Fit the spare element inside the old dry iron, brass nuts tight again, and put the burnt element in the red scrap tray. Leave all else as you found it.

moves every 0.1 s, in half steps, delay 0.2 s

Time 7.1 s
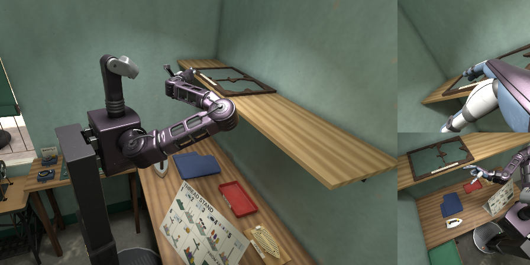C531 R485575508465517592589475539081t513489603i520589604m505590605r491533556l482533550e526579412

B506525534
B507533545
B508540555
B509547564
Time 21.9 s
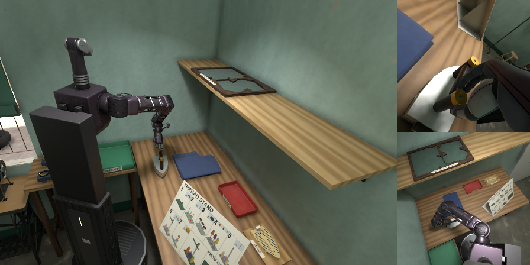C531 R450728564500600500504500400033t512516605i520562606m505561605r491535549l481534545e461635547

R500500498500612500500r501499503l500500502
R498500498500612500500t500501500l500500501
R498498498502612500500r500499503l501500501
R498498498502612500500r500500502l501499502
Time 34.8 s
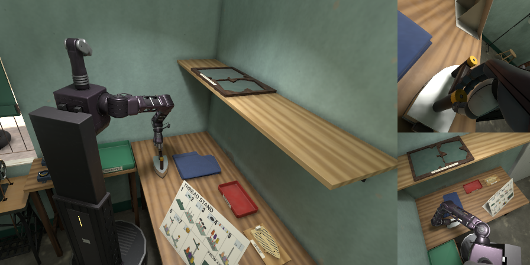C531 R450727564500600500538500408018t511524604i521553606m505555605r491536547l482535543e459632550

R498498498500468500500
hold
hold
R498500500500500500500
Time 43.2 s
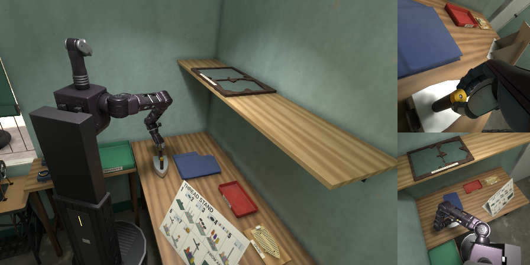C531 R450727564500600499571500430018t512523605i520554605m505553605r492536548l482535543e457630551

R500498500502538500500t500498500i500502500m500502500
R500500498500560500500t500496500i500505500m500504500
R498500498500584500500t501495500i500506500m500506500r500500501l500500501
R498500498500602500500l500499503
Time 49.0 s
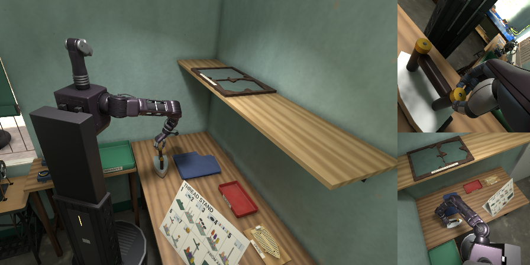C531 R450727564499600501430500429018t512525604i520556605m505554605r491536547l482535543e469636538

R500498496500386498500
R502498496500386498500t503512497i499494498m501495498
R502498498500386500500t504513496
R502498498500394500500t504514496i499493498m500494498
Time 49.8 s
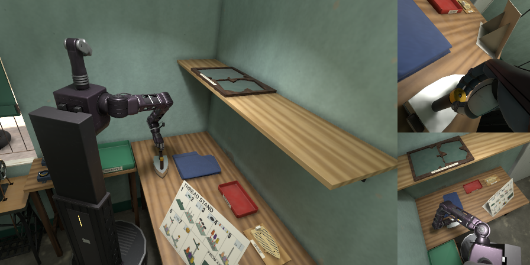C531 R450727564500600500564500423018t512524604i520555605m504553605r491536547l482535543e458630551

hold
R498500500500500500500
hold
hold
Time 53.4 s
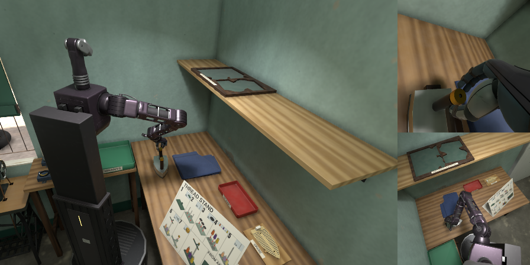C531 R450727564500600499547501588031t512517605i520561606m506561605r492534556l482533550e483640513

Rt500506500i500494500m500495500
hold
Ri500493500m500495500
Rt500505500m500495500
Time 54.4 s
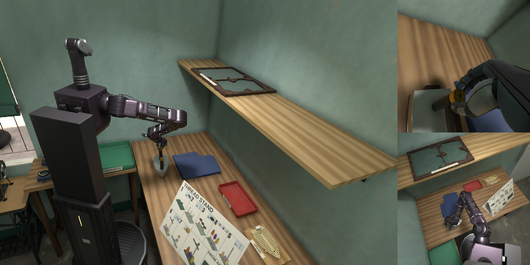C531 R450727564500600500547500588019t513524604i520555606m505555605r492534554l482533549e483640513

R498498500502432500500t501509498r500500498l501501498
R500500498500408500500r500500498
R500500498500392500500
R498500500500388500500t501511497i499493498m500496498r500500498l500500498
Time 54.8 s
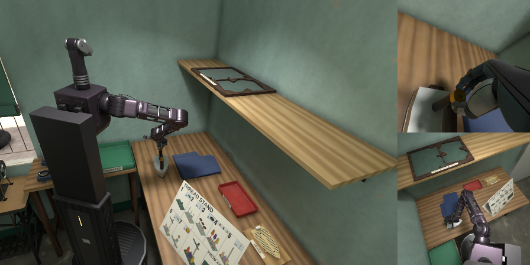C531 R450727564500600500508500600018t513523604i520554605m505554605r492534552l483533546e485636509

R498498500500384502500t501512497i499492498m500495498r500500498
R498498500500386502500t501513496r500500498l500500498
R498498500500388500500r500500498e483480558
R498498500500386500500r500501498l500501499e480506549
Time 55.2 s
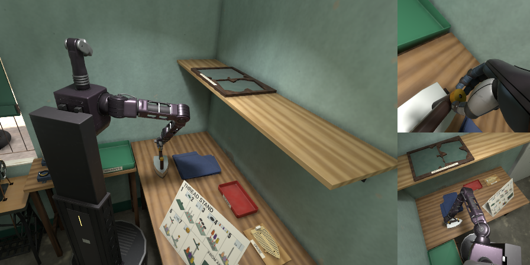C531 R450727564500600500436500577018t513524604i521554606m505554605r492534550l482533544e485629514

R498498498498386500500e478528537
R498500498498386498500e472540539
R498500498498384498500
R498500498500386498500
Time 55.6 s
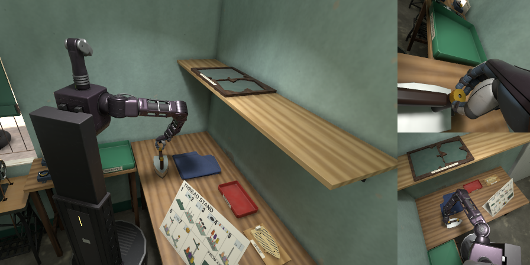C531 R450727564500600501400500509018t513524604i521554606m505554605r492535548l482534543e481632523

R498500498500386500500
R498498498500386500500
R498498498498388498500
R498500498498388498500
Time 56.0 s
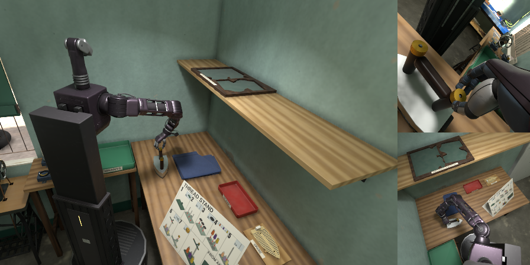C531 R450727564499600501424500436018t512524604i521554606m505555605r492535548l482534543e472636536

R498500498500388498500
R498500498500386500500
R498500498500388500500e464480538
R498500498500386500500
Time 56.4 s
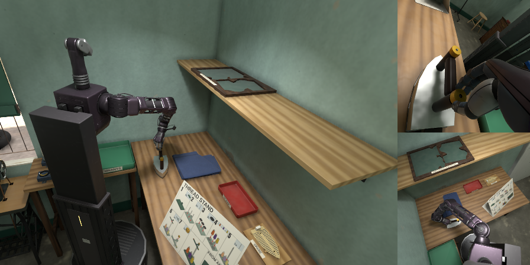C531 R450727564500600500491500400018t512524604i521554606m505555605r492535548l482534543e463635545

R498498498500396500500
R498498498500408500500
R498500498500436500500
R498500498500468498500
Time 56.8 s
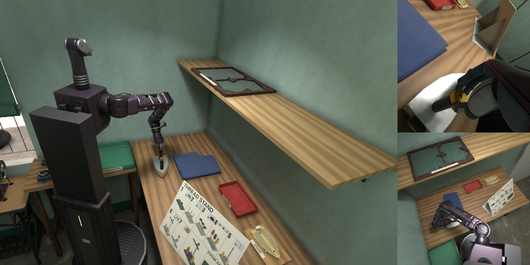C531 R450727564499600500559500419018t512524604i521554606m505554605r492535548l482534543e458630550

hold
Ri498492497m501495498r499501499l500501499
hold
hold
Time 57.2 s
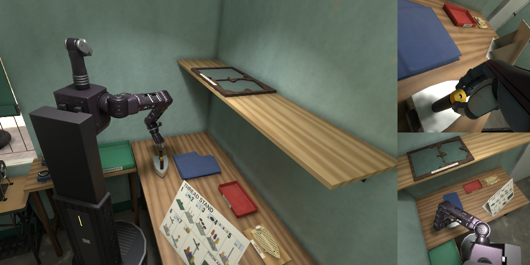C531 R450727564500600500570499428018t512524604i521553606m505554605r492535548l482535543e457630551

hold
hold
R500500498
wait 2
R500496498
R500492498
R500488498
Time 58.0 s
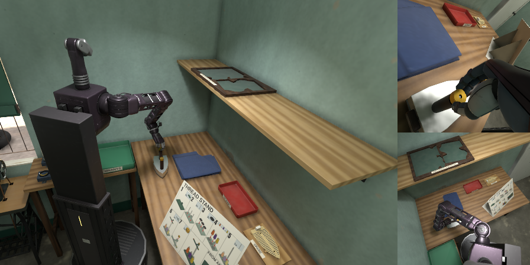C531 R450727564500600500570500428018t512523604i520553605m506554604r491536547l482535543e457630551

R498486498
R498484498
R498484498
R498488498
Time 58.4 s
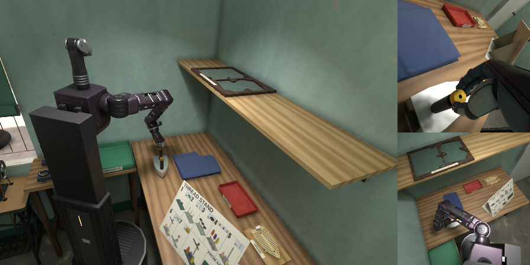C531 R450724564500600500569500428018t512523604i520553605m506554604r491536547l482535543e458628551

R498494498t503513497m500496499
hold
hold
R496494502500516500500
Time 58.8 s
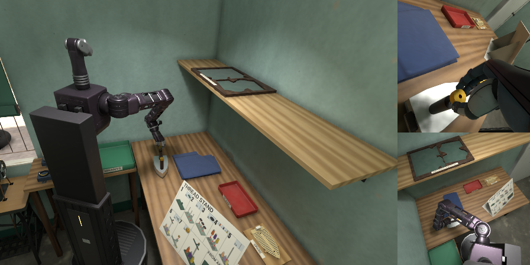C531 R451723564500600500569500428018t512523604i520553605m506554605r491536547l482535543e459627551

R495488509500534500500
R496480517502560500500
R495478523502578500500
R493484529500590500500
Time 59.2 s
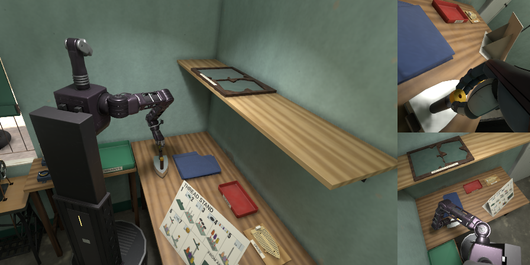C531 R450721565500600500553500415018t513523604i520554605m506554605r491536547l482535543e459627550

R492494531500594500500
R492506531500596500500
R493518527500596500500e497536492
R495528523500598500500
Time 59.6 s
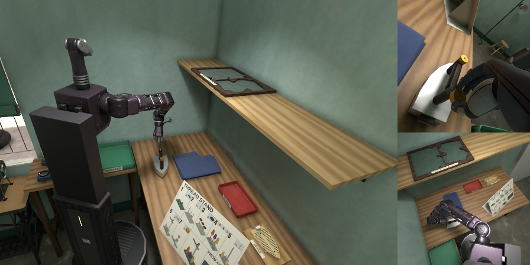C531 R449719571500600500500500400018t513523604i520554605m506554605r491536547l482535543e460630549

R494532519502598500500
R496534517502598500500
R496534517502598500500
R496534519502596500500
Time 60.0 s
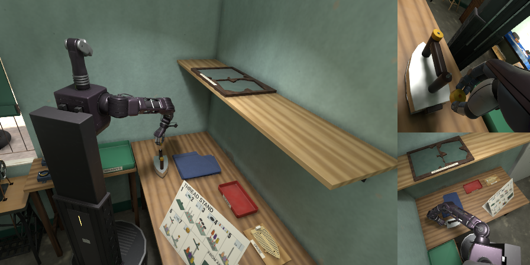C531 R448726576500600500431500428018t513523604i520554605m506554605r491536547l482535543e461640545

R494534519502596500500
R494534517500596500500
R494534517500598500500
R494534517502596500500
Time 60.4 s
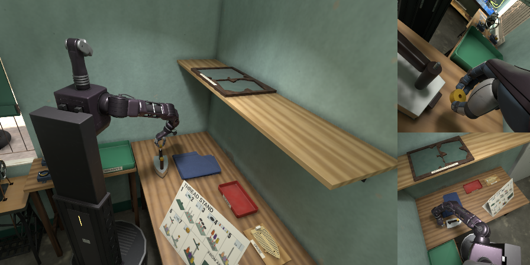C531 R448733580500600499401500486018t513523604i520554605m506554605r491536547l482535543e466645538

R494534517502598500500
R494532517502596500500
R492532517502598500500
R492534517502596498500
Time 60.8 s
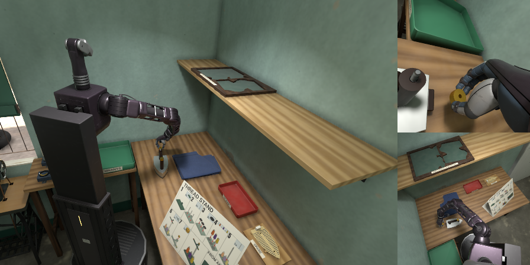C531 R447740584500600499414500551018t513523604i520554605m506554605r491536547l482535543e471647531

R492534519502598498500
R492532517502596498500
R492532515502594500500
R491532513500586500500
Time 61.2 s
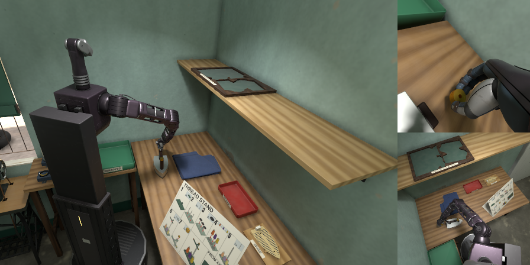C531 R447747588500600500464500593018t513523604i520554605m506554605r491536547l482535543e470649530

R491532511500574498500
R493534507500546498500
R494534503
R496528500
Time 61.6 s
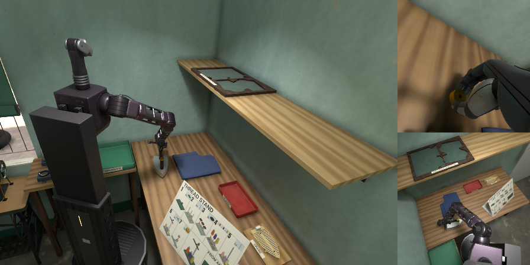C531 R446754590499600499513501599018t513523604i520554605m506554605r491536547l482535543e464656532

R496520500
hold
hold
hold
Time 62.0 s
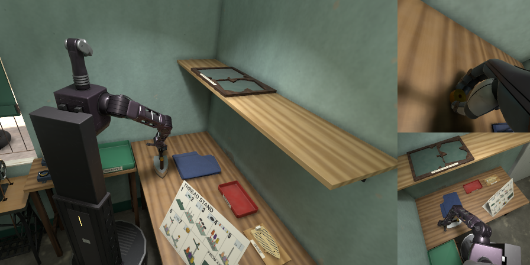C531 R446758591499600500514500599018t513523604i520554605m506554605r491536547l482535543e460660532

Rt502510497i499494499m500496499
R500500498t501503499i500498499m500499499
Rt500499500i500501500m500501500
Rt500497500i500503500m500503500
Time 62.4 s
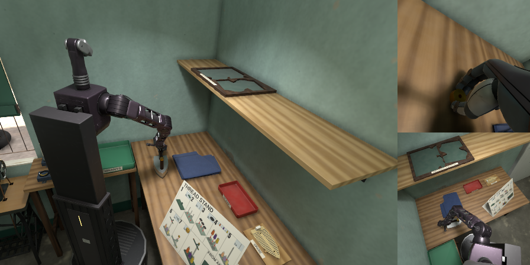C531 R446758591500600500514500599019t513523604i520554605m506554605r491536547l482535543e460660532

Rt500495500i500505500m500505500
Rt500491500i500510500m500510500r500500503l500499503
Rt500493500m500508500r500499503
Rt500496500i499505500r500498506l501498505
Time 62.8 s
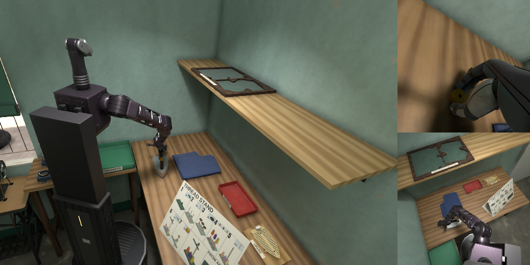C531 R446758591500600500514500599030t513518604i521560605m506560605r491536548l482535543e460660532

Rr500499503l500499502
Rr500500503l501498503
R498496500r500500502
R498480500r500499502l501499502
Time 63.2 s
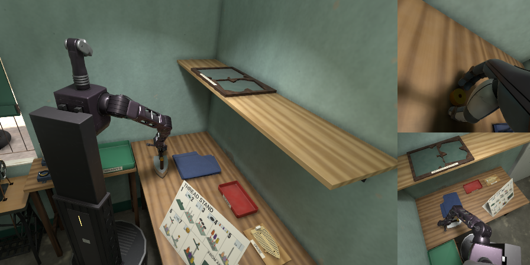C531 R446758591500600500514500599039t513514604i520565605m506565605r491534553l482533547e460660532

R498462498500502500500r500500502
R501438488500504500500
R503422475500508500500r500500501l500501501
R504408465500512500500
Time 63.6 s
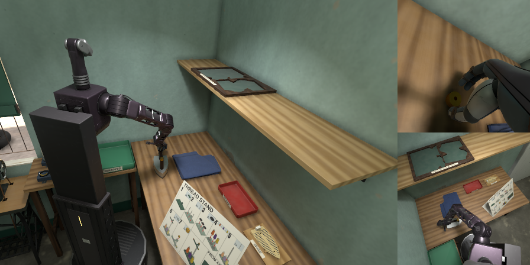C531 R446752590500600500515500599039t513514604i520565605m506565605r491534555l482532549e465655532

R505402459500514500500
R507398455500514500500e556432459
R506400451500514500500e549434456
R507408443500514500500
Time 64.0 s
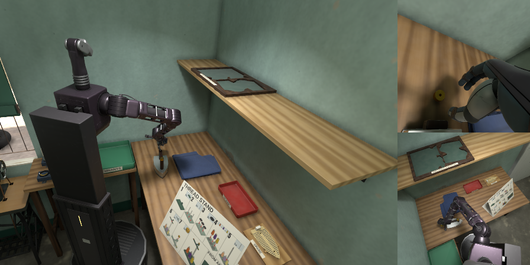C531 R448733582500600500524500597039t513514604i520565605m506565605r491534555l482533550e477642525

R510420430498514500500
R514448416498514500500
R518476399500514500500
R519494391500514500500
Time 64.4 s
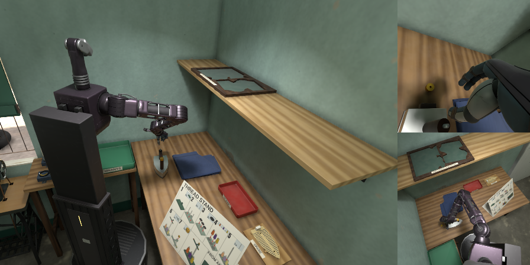C531 R450717569500600500533500594039t513514604i520565605m506565605r491534555l482533550e485633512

R519498391500514500500e519486419
R518502399500514500500
R515506408498512500500
R512514428498510500500
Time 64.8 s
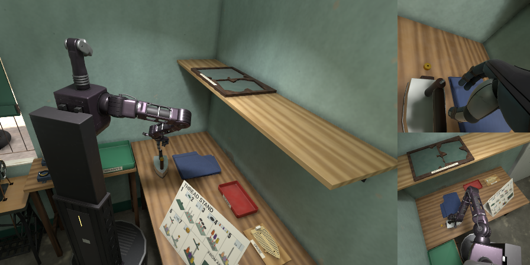C531 R454717548500600501542499591039t513514604i520565605m506565605r491534555l482533550e489631496

R507518455500506500500
R502514480
hold
hold
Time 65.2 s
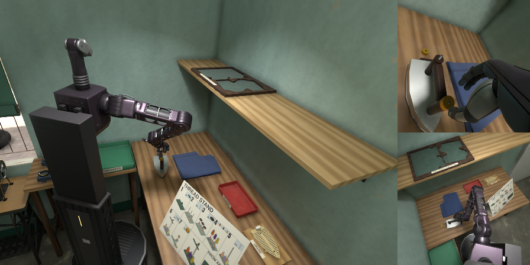C531 R456719538500600501546500589039t513514604i520565605m506565605r491534555l482533550e489631490

hold
hold
hold
R498500502
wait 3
R498512500t500503500i500499500m499499500
R496526500t500508499i500496499m499497499r500500499l500500499
